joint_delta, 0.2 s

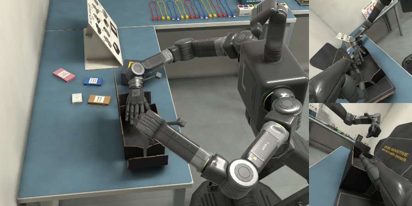R joints 61 41 -61 84 121 -58 -57, 493 -84 13, -10 44 -89, 18 89 42, 29, tips 58 103 74, 26 140 101, 4 153 102, -17 145 98, -40 122 87. L joints 86 48 -65 88 117 -78 -48, 494 163 160, 0 -14 -99, -3 99 -14, 13, tips 18 -27 107, 17 -67 108, 7 -44 74, -10 -41 66, -22 -39 60. Torso joints 247. Base. Camera 615 1183 1175, -10 -76 -64, -99 12 1

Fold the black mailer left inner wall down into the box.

R486492505481518490480499t496501500i500503496m500500501r499499501l499502497 L501499500498500499500501t500501500i500499502m500500501r500500499l500500500 B500500500
